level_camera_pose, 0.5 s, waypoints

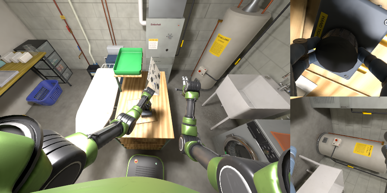R 328 635 567, 14 48 87, 1 -87 48, 126, tips 0 -75 146, 12 74 147, -12 74 147. L 6 874 494, 16 98 9, -89 19 -41, 50, tips 0 34 144, 12 -33 146, -12 -34 146. Base. Camera 973, 0 81 58, 100 0 0
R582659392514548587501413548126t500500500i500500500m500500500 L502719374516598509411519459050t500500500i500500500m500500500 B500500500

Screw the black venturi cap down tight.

L501720374518598502402518497036t500474493i500524494m500523494 B499500500
